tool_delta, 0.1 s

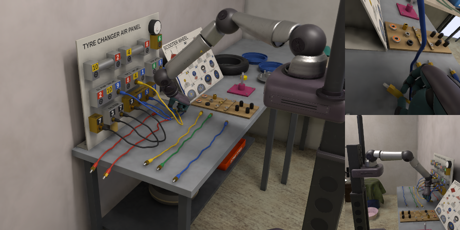R 26 798 1619, -16 98 14, 90 9 43, 1, tips 17 34 107, 19 56 109, 6 45 63, -10 41 57, -22 41 52. Base. Camera 1616, 0 45 89, 100 -1 0

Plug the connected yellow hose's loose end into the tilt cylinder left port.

R497488461500501503499t502516490i503484489m500500500r500500500l500501499
